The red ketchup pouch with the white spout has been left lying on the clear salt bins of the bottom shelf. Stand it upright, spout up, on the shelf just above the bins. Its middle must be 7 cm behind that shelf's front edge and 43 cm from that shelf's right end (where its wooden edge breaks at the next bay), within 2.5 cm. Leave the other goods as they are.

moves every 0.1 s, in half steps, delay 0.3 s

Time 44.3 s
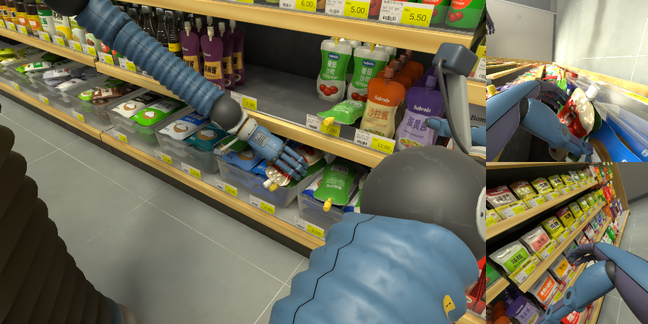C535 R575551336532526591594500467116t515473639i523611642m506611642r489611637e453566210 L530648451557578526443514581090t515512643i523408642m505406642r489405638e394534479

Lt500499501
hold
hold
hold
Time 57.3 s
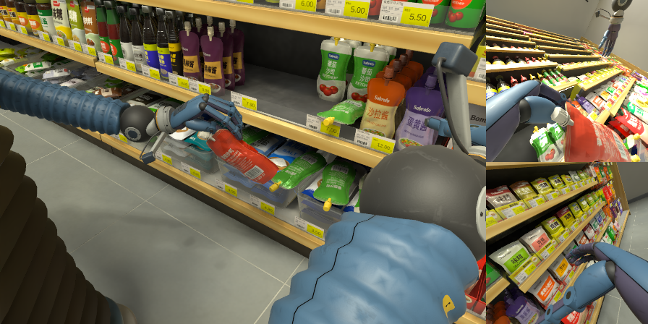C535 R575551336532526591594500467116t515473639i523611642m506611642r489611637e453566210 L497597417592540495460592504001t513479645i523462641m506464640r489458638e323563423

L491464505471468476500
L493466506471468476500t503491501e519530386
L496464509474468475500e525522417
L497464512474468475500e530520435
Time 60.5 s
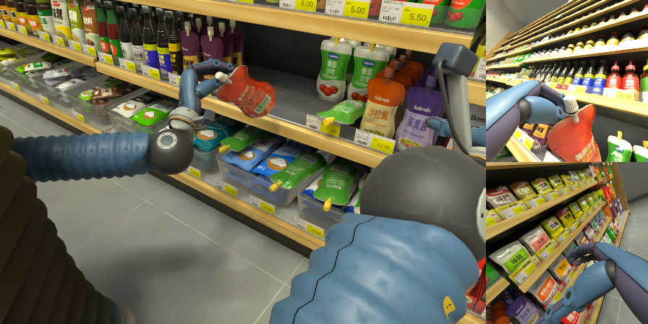C535 R575551336532526591594500467116t515473639i523611642m506611642r489611637e453567210 L495570434575496566552565444000t512477646i521465640m506463640r489458638e347582379

Lt503498499i501497501m500498501
Lt503489500i500502499m499500500
Lt502482500i498507496m500503498
Lt500501499i501497501m500498501
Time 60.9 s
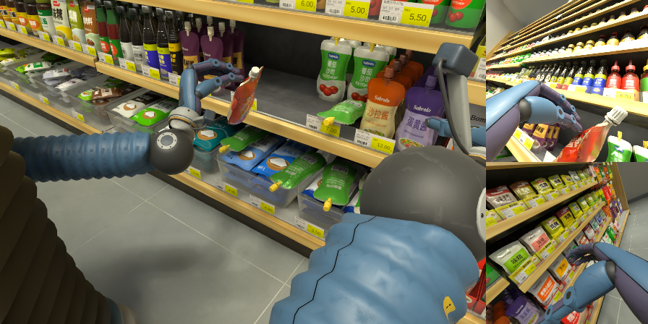C535 R575551336532526591594500467116t515473639i523611642m506611642r489611637e453567210 L495570434575496566552565444004t514480645i522461641m506461641r489458638e347582379

Lt500500499
Lt500497499i500494501m500494501r500496500
Lt500495500
Lt500495499
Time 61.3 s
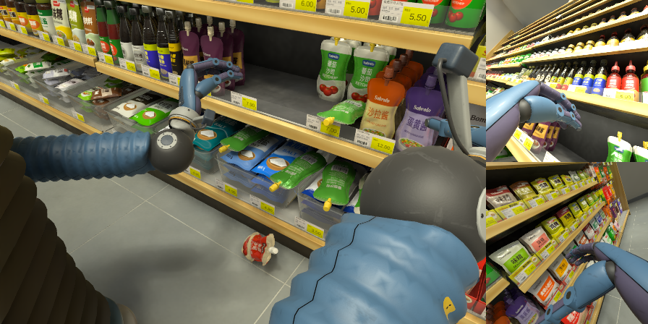C535 R575551336532526591594500467116t515473639i523611642m506611642r489611637e453567210 L495570434575496566552565444000t515474644i523460642m506460641r489458638e347582379

Lt500495499
Lt500495499
Lt500495499
Lt500496500i499503499m500501500
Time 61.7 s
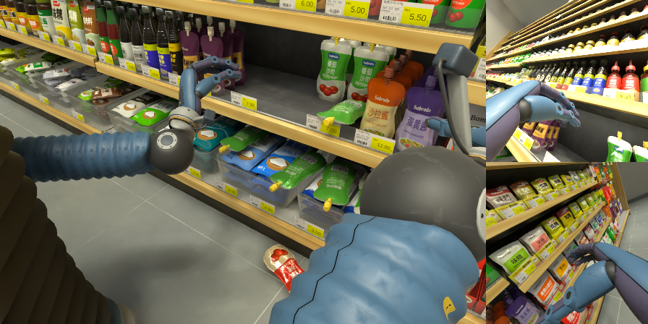C535 R575551336532526591594500467116t515473639i523611642m506611642r489611637e453567210 L495570434575496566552564444000t515467644i523455642m506455642r489454638e347582379

hold
hold
Lt501496500
hold
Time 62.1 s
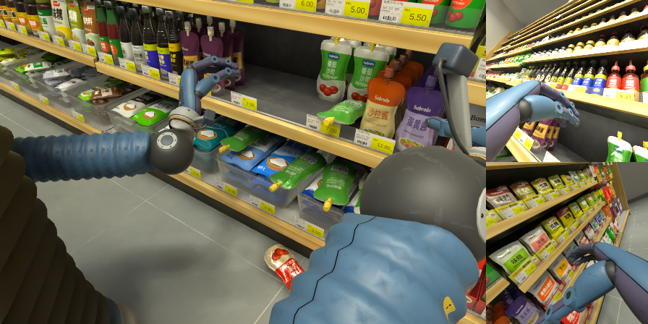C535 R575551336532526591594500467116t515473639i523611642m506611642r489611637e453567210 L495570434575496566552564444000t514465644i523455642m506455642r489454638e347582379

hold
hold
hold
L497504492498500504500e497498507
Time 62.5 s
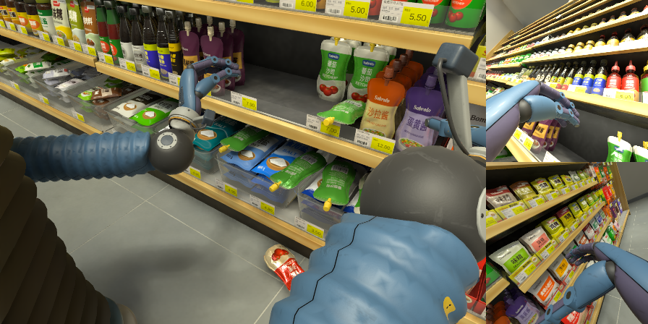C535 R575551336532526591594500467116t515473639i523611642m506611642r489611637e453567210 L495570434575496566552564444000t515465644i523455642m506455642r489454638e347582379

L497514483496500509500t500505502i501493502m501492502r500491502e492496514
L494528469490500517500t500532502i506466505m501465505r499472505e487494525
L494542455487502525500t500550499i502448503m500442502r500446502e483494538
L498560437483502536500t501552493i500453499m499453499r501447497e488492560
L502576428482504544500i496467495r501466495e503492580
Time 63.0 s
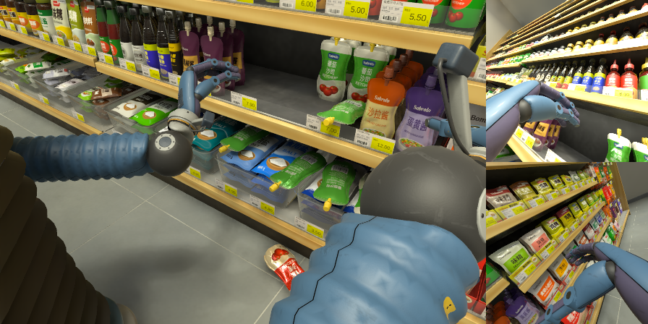C535 R575551336532525591594500467116t515473639i523611642m506611642r489611637e452566210 L495572432575501566549565443003t515468645i523450644m506450644r489449639e345581382

L507586426482506549500t500516495m500488497r500486496e512494556
L511594428483510552500m500493497e514502513
L519596430487512551500m500495498e526506514
L524600434489514552500i500500499e535508510
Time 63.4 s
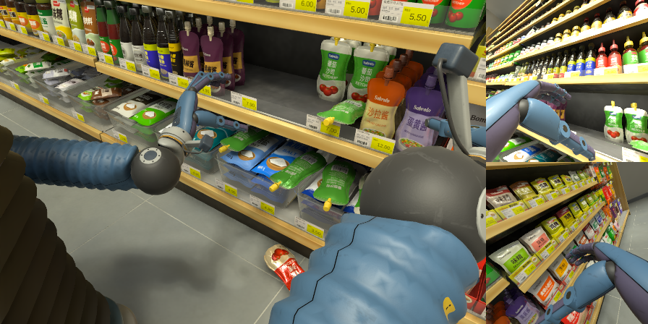C535 R575551336532525591594500467116t515473639i523611642m506611642r489611637e453566210 L495588418572529562529569434115t516524640i524393644m506395644r490391638e344580395

L531600442492516551500e538510493
L534604445494520552500e540512481
L538606451496522551500e554510507
L542606456499524550500e572508531
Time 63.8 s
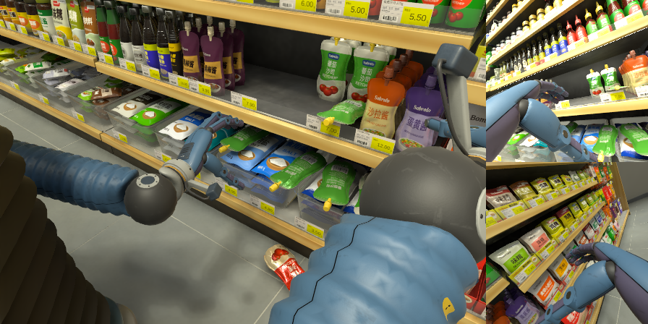C535 R575551336532526591594500467116t515473639i523611642m506611642r489611637e453566210 L499612403560560553497568426116t515527639i523389642m506389642r489388637e351581395

L544608465502526549500e578506527
L547612469504528550500e577506509
L551612475504530550500e581506502
L553614480505532551500e588504501
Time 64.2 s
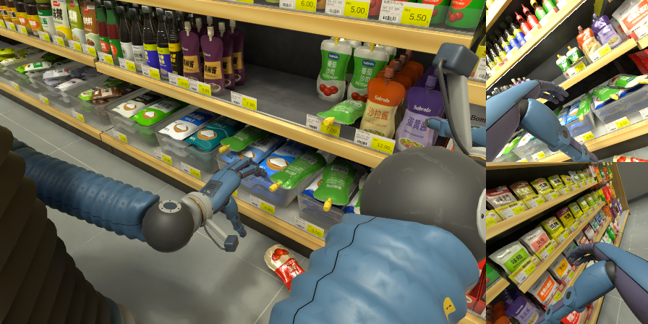C535 R575551336532526591594500467116t515473639i523611642m506611642r489611637e453566210 L507636392541580544461559429116t515527639i523389642m506389642r489388637e365583398

L554616492506534549500e594500501
L554614498506534549500e604496499
L552610506507532547500
L551604514508530545500
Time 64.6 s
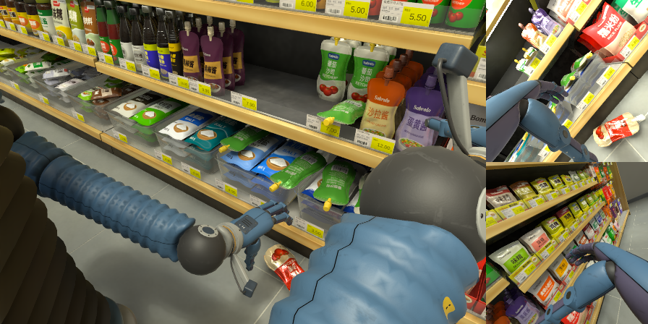C535 R575551336532526591594500467116t515473639i523611642m506611642r489611637e452567210 L516662388519589542428542444116t515527639i523389642m506389642r489388637e383584398

L545592521507522538500
L537578521504512530500
L525556518504506520500
L517532512501504512500
